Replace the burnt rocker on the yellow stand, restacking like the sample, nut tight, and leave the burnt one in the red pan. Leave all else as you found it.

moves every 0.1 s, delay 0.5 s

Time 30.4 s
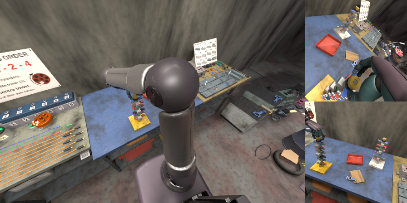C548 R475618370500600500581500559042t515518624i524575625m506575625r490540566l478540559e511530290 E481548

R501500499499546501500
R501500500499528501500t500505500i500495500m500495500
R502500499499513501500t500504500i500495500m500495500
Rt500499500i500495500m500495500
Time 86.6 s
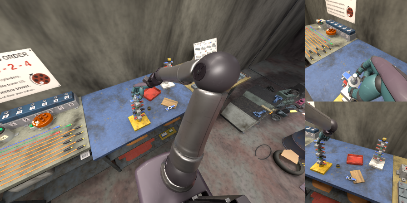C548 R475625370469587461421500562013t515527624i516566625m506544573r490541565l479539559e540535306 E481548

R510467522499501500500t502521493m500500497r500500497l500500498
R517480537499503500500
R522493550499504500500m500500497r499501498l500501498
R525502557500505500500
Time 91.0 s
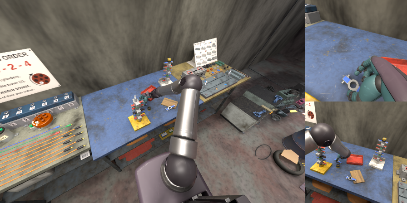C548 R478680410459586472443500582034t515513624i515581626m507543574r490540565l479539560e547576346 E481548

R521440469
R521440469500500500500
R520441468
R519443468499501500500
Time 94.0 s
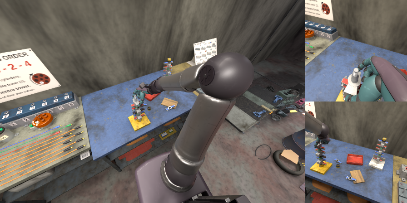C548 R476631369458586472445500584041t515509624i515587626m507543574r490540566l479539560e541532299 E481548

R500492499t501525496i502474496m500500497r500500497l501500497
R500481499m500500497r500500497l500500498
R500467499m500500497r500500497l500500498
R501456499
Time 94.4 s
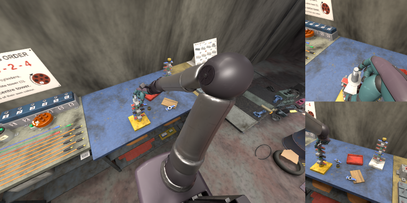C548 R476631369458587473445500584038t515511624i515585626m507543572r490540564l479539558e541532299 E481548

R501448499m500500497r500501497l500501498
R503447500
R507450501
R518460503m500501498r499501499l500501499
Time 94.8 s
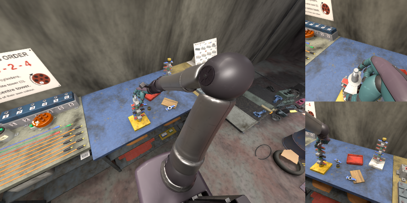C548 R476628369458586472445500584038t515511625i515584625m507543568r490540560l479539555e539531296 E481548

R534474507
R547489511500501500500
R557502514m500501499r500502499l500501499
R557513513
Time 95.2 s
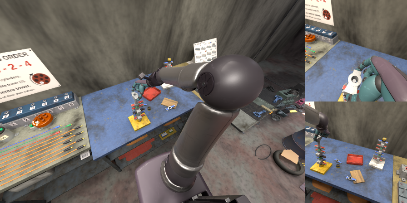C548 R476615370458587473445500584038t515511625i515584625m507543565r490540558l479540553e536528288 E481548

R552522511500501500500
R542531507
R531540503500501500500
R520549499500501500500
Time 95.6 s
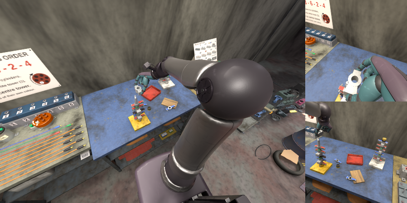C548 R486604372458587473446500584038t515511625i515584625m507544563r490541557l478541552e535528284 E481548

R511558496500501500500
R504563495
R500567493500501500500
R498568492
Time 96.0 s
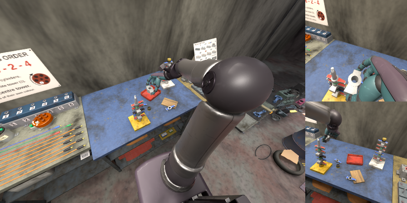C548 R501610376458587474447500585039t515511625i515584625m507545563r490543556l478542551e539529288 E481548

R498569491500502499500
R498569492
R498568492
R498567493500501500500
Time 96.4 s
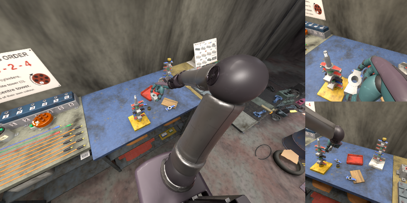C548 R506628375457586474447500585039t515511625i515584625m507545563r490543556l478542551e545532296 E481548

R499564494
R499561495501501500500
R500557496501501500500
R500550498
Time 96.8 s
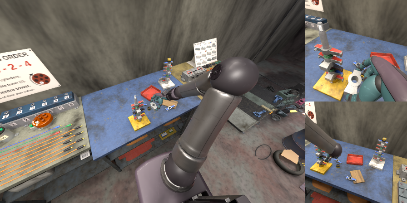C548 R505650373457586474449500586039t515511625i515584625m507545563r490543556l478542551e554540309 E481548

R500539499
R500527499
R500516499
R500509499t500513499i501487500
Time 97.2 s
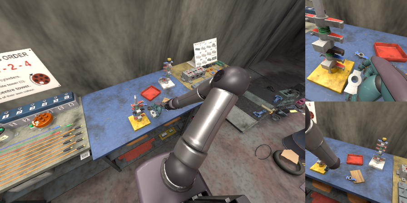C548 R504674371457586474449500586039t515511625i515584625m507545563r490543556l478542551e571559323 E481548

R500504499500501500500t499500500i500499500
Rt500498500i500502500
Rt500496500i500504500
Rt500494500i500505500m500499503r500499502l500499501
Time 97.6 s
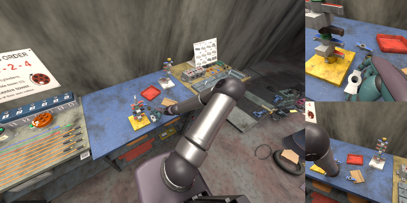C548 R504687371456586475450500587039t515511625i515584625m507545563r490543556l478542551e578571328 E481548

Rm500499506r500497503l501497503
Ri501501500r500498506l500499504
Rt501499500m500500506r500499504l500499503
Ri500499500m500500506l500501504
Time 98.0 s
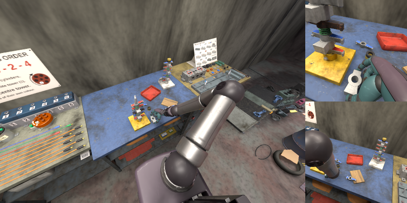C548 R504689371456586475451500587042t515509625i515587625m507545563r490543556l478542551e579572328 E481548

Rr500500502l501499504
R500496499r500500502l501499504
R500491499r500500502
R499481499r500500502
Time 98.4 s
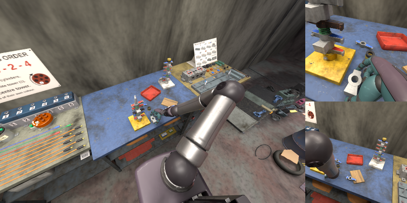C548 R504689371456586475451500587049t514504625i515591625m507544568r490540561l478540554e579572328 E481548

R499469500500499500500r500500502
R496457503500497500500t499510500i500489500r500500502
R492447508500494500500
R487441514500491500500t500510500i500489500
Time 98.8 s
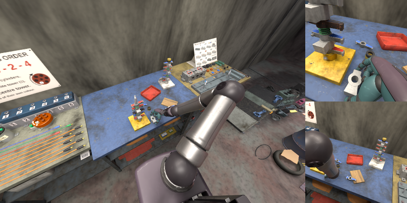C548 R504688371456586475451500587049t515504625i515590625m507544574r490540563l479539559e579572328 E481548

R483438520500488500500t500507500
R481437523500486500500t500502500i500496500
R480436524500485500500t500502500
R480436524500484500500i500497500
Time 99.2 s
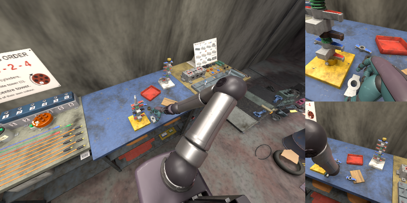C548 R504678372457587475449500586040t515509625i515584626m507544574r490540566l479539560e570559324 E481548

R480437523500484500500t501507499i501492499m500499499r500500498l500500499
R479442518500486500500t500501500i500501500m500500501r499500500l501500500
R477449510500488500500i500503500r500500501l501500500
R475461497500491500500t500498500r500500501l500500501
